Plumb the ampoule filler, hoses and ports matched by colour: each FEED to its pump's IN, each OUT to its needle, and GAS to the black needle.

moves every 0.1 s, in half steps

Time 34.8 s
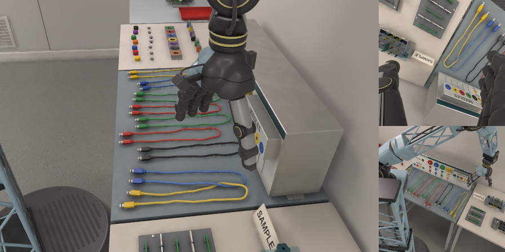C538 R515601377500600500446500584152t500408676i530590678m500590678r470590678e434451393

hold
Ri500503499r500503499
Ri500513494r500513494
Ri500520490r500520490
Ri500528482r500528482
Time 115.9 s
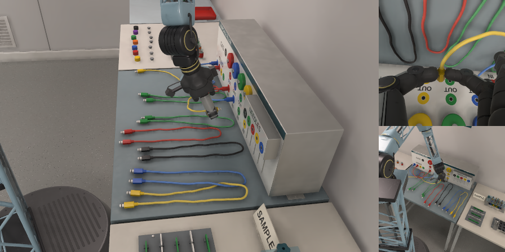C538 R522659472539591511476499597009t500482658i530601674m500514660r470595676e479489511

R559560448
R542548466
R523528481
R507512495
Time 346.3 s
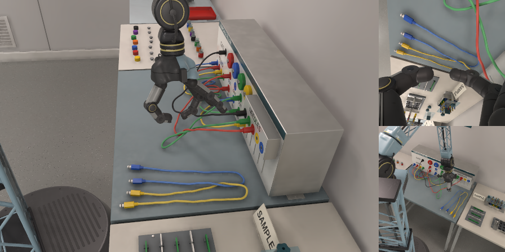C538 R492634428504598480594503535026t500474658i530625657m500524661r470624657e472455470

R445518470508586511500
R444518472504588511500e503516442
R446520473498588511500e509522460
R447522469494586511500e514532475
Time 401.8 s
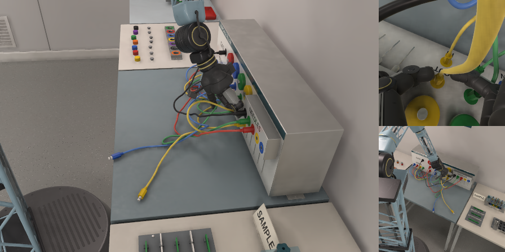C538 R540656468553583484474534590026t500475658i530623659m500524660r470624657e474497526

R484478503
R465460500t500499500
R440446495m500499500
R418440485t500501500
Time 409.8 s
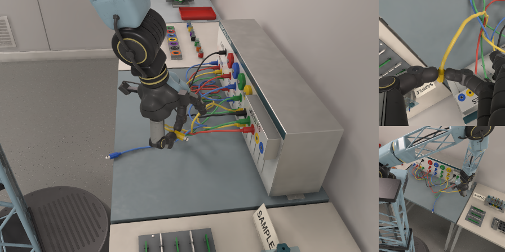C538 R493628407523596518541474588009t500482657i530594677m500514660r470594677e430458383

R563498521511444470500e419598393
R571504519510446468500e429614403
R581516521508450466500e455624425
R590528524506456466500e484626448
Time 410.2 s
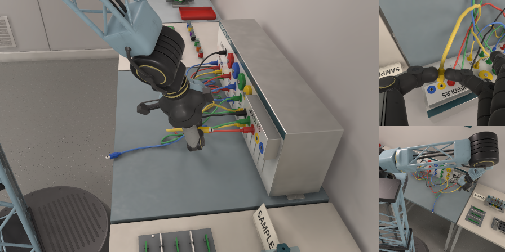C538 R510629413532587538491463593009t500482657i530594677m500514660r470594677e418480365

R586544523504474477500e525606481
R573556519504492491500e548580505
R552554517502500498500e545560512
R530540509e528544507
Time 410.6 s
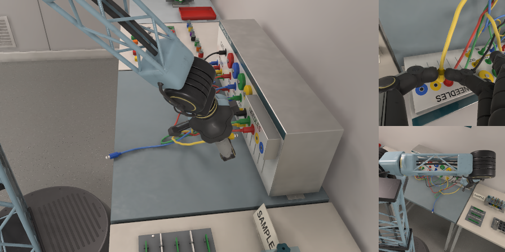C538 R526639417535583544476463590009t500482657i530594677m500514660r470594677e425498364

R513520502e513520504
hold
Rt500519487i500498500m500468476r500498500
Rt500516490i500495502m500472481r500495502
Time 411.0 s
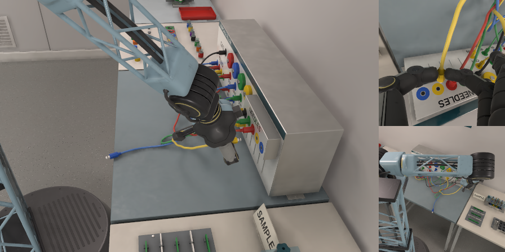C538 R528642417536583543476463590009t500482657i530594677m500514660r470593677e427500364

Rt500513492i500493502m500477485r500493503
R500500502t500510494i500495502m500482489r500496502
Ri500501500r500501500
R501500504i500504499r500504498
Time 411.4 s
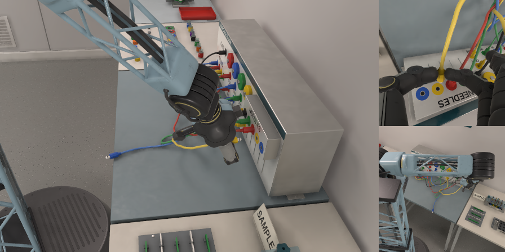C538 R528642417536583543476463590009t500482657i530588679m500514660r470588679e427500364

hold
Ri500503498r500504498
hold
hold
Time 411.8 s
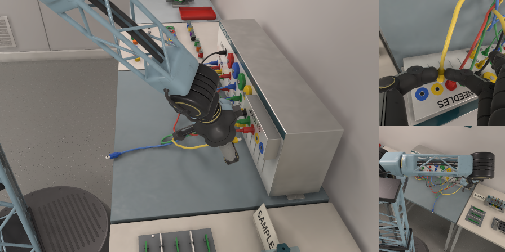C538 R528642417536583543476463590009t500482657i530593677m500514660r470593677e427500364

R521498502499498504500
R542498504500496508500
R548500507t500511494i500501500m500480488r500501500
R538500505t500510494m500482489
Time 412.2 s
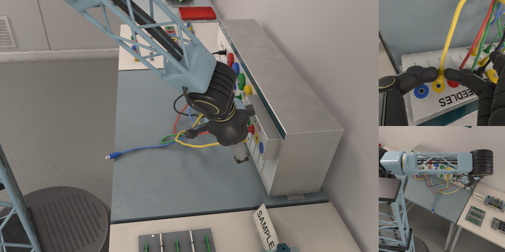C538 R535642418532584544476462589009t500482657i530594676m500514660r470594677e433502368

R523498502
R515498503
R513500504
R513498502
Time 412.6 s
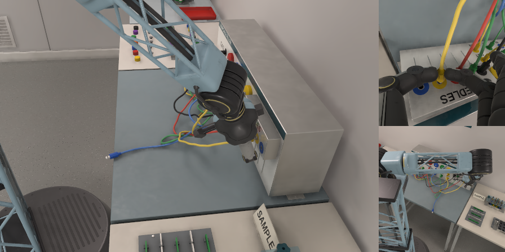C538 R539642419532584544476462590009t500482657i530594676m500514660r470594677e436503370

R513498502t500511494m500480488
R517498505t500514492m500477485
R520498506t500516491m500474482
R522498506t500518489m500471479
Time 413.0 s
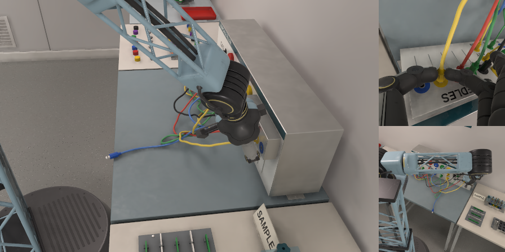C538 R540642418532584544475463589009t500482657i530594676m500514660r470595676e437504370

Rt500520487m500468475r500499500
Rt500522485m500465472
R520498508
hold
R518496507t500517490m500472481
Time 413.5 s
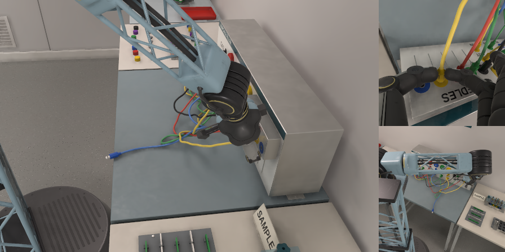C538 R540642418532584544474463589009t500482657i530594676m500514660r470595676e437504370

R513498506t500506497m500489495r500499500
R507498505t500499500m500499500r500501500
R503498504m500501500r500501500
R498498502t500499500r500501500
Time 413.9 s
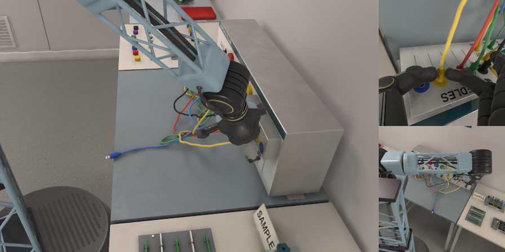C538 R540642419532584544474463589012t500480657i530594676m500515661r470595676e436504370

R490500502t500499500m500501500
R484502501
R480506504502502498500
R485508507502500491500
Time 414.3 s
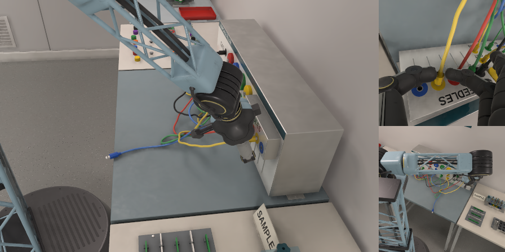C538 R537642419534583544475463589013t500479657i530594676m500516661r470595676e434503369

R491506504i500509496m500502500r500508496
R496500503t500501500i500516491r500517491
R501498504i500517491r500517490
Ri500516490r500516489
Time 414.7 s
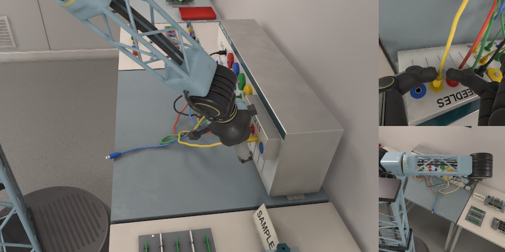C538 R536643420536582545474463589014t500480657i530611668m500518661r470611668e432505367

R500500500t500501501i500514490r500512491
Rr500509493
R500500500i500507494r500506495
R500500498i500504496r500504497
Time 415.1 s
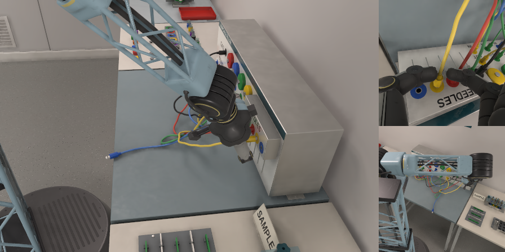C538 R536643420536582545474463589014t500481658i530622659m500518661r470622659e432505367

hold
Ri500502498r500502498
hold
hold
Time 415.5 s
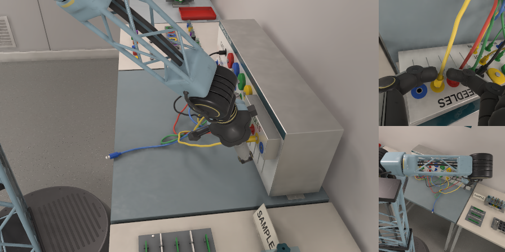C538 R536643419536582545474463589014t500481658i530624657m500518661r470624657e432505367

Rt500503500m500496500
R500500502t500505500m500494500
R502500502
Rt500504500m500494500
R504496499t500499500m500494500
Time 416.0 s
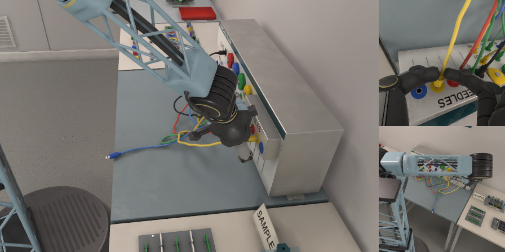C538 R537643420536582545474463589005t500484658i530624657m500513661r470624657e432505367

R504492499t500501499i500499501m500496498r500499501
R509492502t500504498i500496504m500493496r500494505
R515494505t500507496i500493506m500491494r500493506
R522496506i500492506r500492506
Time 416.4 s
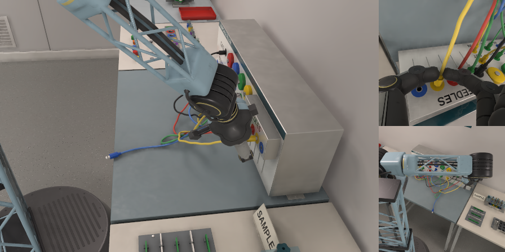C538 R537642419535582545474462589004t500484658i530621660m500511661r470620661e433504367

R526494509t500506497i500492506r500492506
R533492512i500492506r500492506
R539490513i500492505r500492505
R537492513i500492505r500492505
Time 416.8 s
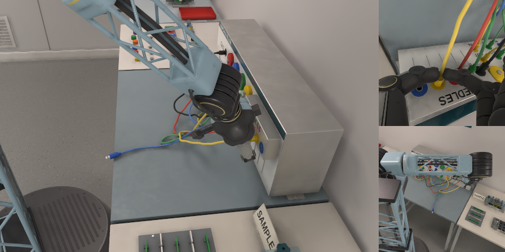C538 R538642420535582545475462589003t500485657i530611667m500511660r470611667e434505368

R535490514i500492505r500492505
R524492510i500492505r500492505
R511496504i500492505r500492505
R504496501i500492504r500492504
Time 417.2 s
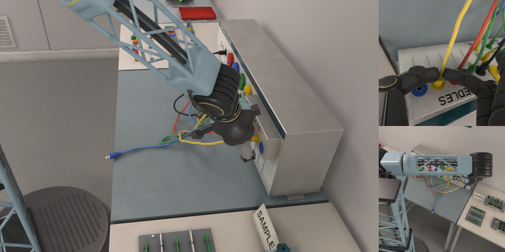C538 R538642420536582545475462589003t500484657i530602673m500510660r470601673e433505368

R500498502
R500498500
Ri500497501r500497501
hold
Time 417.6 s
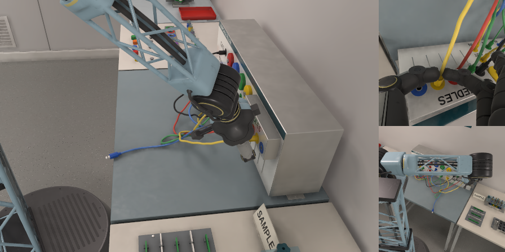C538 R538642420536582545474462589003t500484657i530596676m500510660r470596676e433505367

R500500500
Rm500492496r500501500
R500498500t500502499i500508496m500497497r500508496
Rt500495500i500517491m500506499r500517491
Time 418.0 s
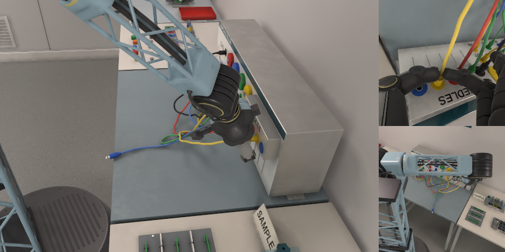C538 R538642419536582545474463589003t500485658i530596676m500511660r470596676e433505367

R500498502t500490500i500525484m500512500r500522487
Rt500490500i500517489m500512500r500520487
Ri500514490r500514489
Ri500508494m500503500r500508493
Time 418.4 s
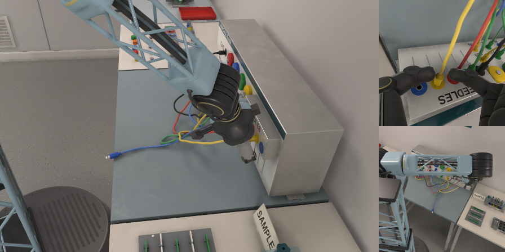C538 R538642420536582545474463589024t500476658i530619661m500523660r470621661e433505367

Ri500505495r500504496
R498498498r500505496
R493486493t500500501i500503497
R483470487i500503497
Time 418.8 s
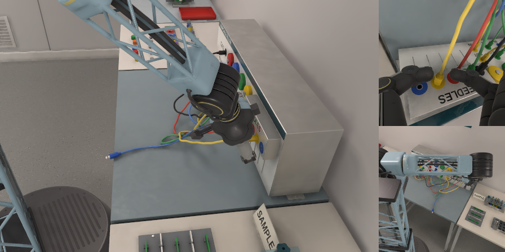C538 R538641419536582545474463589026t500474657i530620661m500523660r470623658e432504367

R461452489501506506500i500503497r500501499
R441442499502514512500i500503497
R429452513502528522500i500503497
R427472524502542534500i500503497
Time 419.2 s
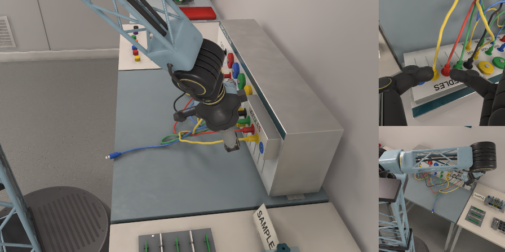C538 R526630418534585542488460591026t500474658i530619662m500523660r470625657e428486368

R429486532503550540500
R427498532502556542500i500503497
R426506528500562543500i500503497
R434510527497562539500
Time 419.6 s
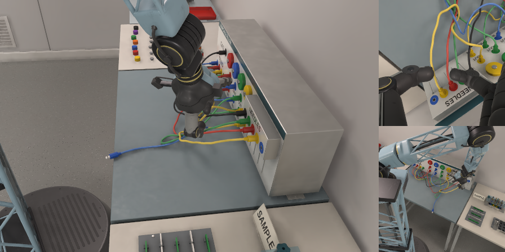C538 R509630424522592531539462584026t500474658i530617664m500523660r470625657e439465386

R442514525495560538500
R447514522492558534500i500506495
R449512522489556530500
R451512521489554529500
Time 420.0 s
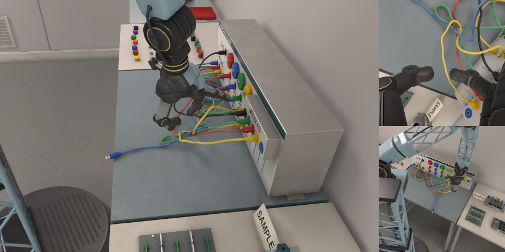C538 R497633429510598520579480558026t500474658i530617663m500523660r470625657e453456408

R453514519489556527500i500505496e554486602
R451516519486556525500i500505496e549494599
R449516522484558523500i500505496e548498603
R451514523482558522500i500504496e547502609
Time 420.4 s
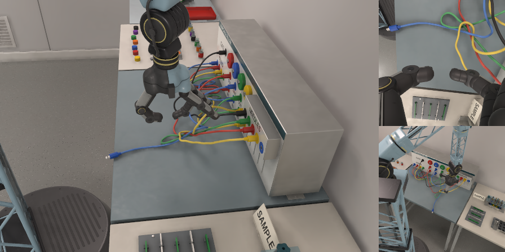C538 R486636433498600509598500519026t500474658i530622659m500523660r470625657e463454428

R451516521479558520500e545508612
R451518521479558518500i500503497e544518614
R449524522477558517500e542528614
R449530522474556515500
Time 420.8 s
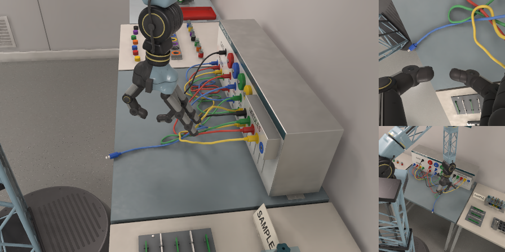C538 R474639437486599497595512473026t500474658i530622660m500523660r470625657e471457450

R451536521474556513500i500504496
R455544521472556511500
R455550519469556510500
R457564518467556508500
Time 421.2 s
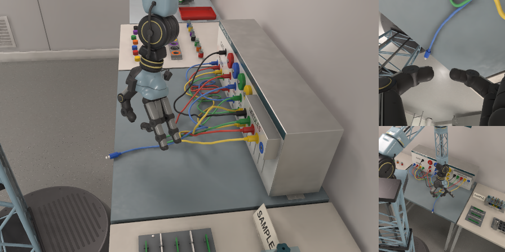C538 R465647440476596487577511437026t500474658i530622659m500523660r470625657e479469476

R459576518467554506500e528614619
R466572515472542505500e519602592
R477556508482526501500e510578563
R487532505492512500500
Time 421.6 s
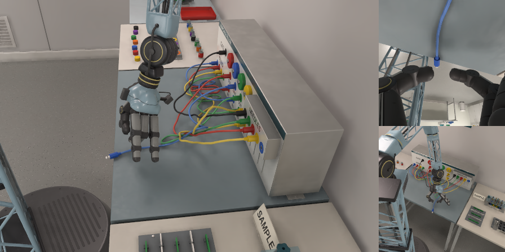C538 R456663443465591477547496412026t500474658i530622660m500523660r470625657e484490495

R494512503
hold
hold
R489510498500502502500
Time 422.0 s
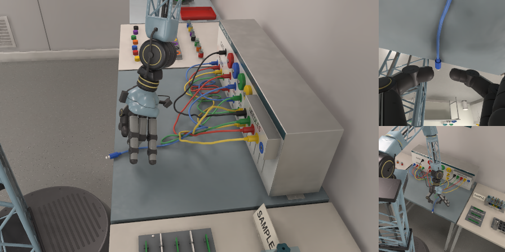C538 R456664443465591477546495411026t500474658i530622660m500523660r470625657e484492497

R478524494500506502500
R471534487498512502500
R467540486498514502500
R469542487498512502500
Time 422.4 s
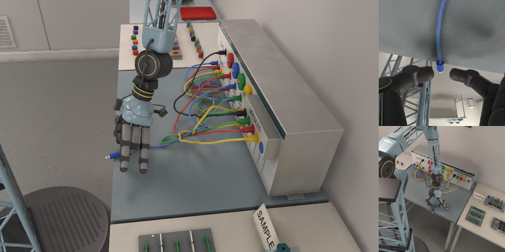C538 R450671441461590479539495408026t500474658i530622660m500523660r470625657e486500492

R476540490500510502500
R485532495
R493522497
R498512500i500502498
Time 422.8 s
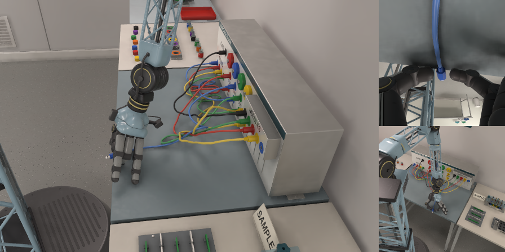C538 R446678440460589480535495406026t500474658i530623658m500523660r470625657e488507488

R498506500500500500500i500502498
Ri500504497
hold
Rt500501501i500501499m500498500
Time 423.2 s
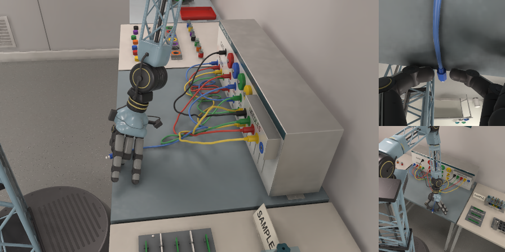C538 R446678440460590480535495406025t500475657i530625656m500523660r470625657e488507488

R502504498t500504501m500495500
R504502497
Rm500495500
R502504500t500503500i500499501m500495500
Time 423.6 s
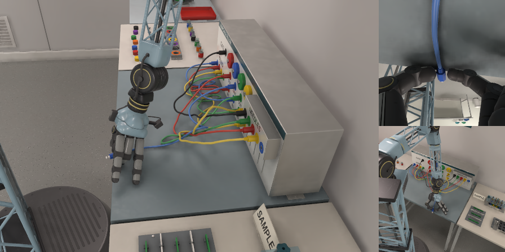C538 R446678440460589480535495406017t500478657i530626656m500519660r470625657e488507488

Rt500503500m500495500
Rm500495500
Rt500502499i500498502m500494497r500499501
R502502500t500511494i500495504m500480487r500496504
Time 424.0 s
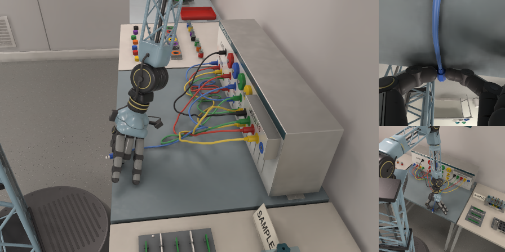C538 R446678440460589480535495406012t500480657i530626656m500515661r470624657e488507488

R502498500t500519488i500492507m500469476r500493506
R500490500t500521486m500467473r500492507
R498480502502498500500t500522487i500493506m500465473r500490507
R498476500t500522487i500492506r500493505
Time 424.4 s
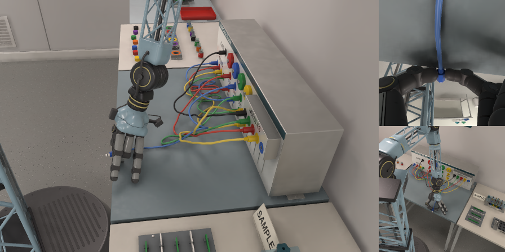C538 R446676440460590480535495407009t500481656i530619662m500514660r470615665e487505488

R500484500t500519489i500492506m500468477r500493505
R500494500t500516491i500492506m500472480r500492505
R500498500500500502500t500513493i500492505m500476484r500492505
Rt500510495i500492505m500481488r500493504
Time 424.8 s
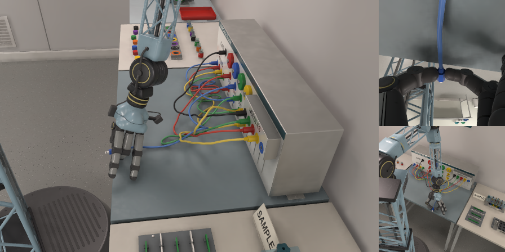C538 R446674440460590480535495407009t500482657i530610669m500514660r470605672e487502488

R500500500i500492505r500494503
R500498500i500492505r500496502
R498478500502498500500
R496454499504494499500t500510495i500497501r500498501
